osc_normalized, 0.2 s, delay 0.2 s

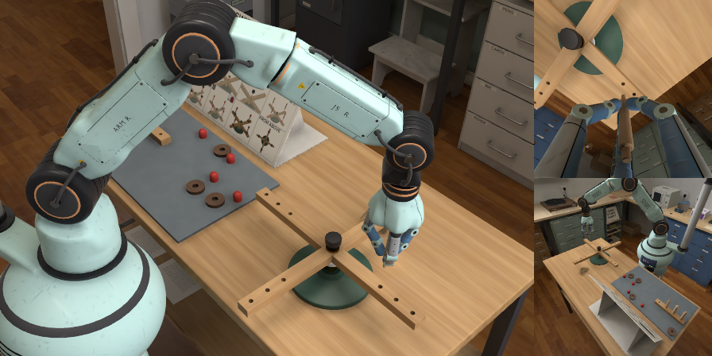R 258 -498 186, -1 2 -100, -1 -100 -2, 9, tips 0 -11 146, 12 6 146, -11 6 146. Base. Camera -504 -771 1039, 62 44 -65, 57 -82 -1

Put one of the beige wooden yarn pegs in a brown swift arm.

[-0.007, -0.018, -0.069, -0.006, 0.007, -0.011, 1.00, 0.000, 0.000, 0.000, 0.000, 0.000, 0.000, 0.000, 0.000, 0.000, 0.000, 0.000, 0.000]
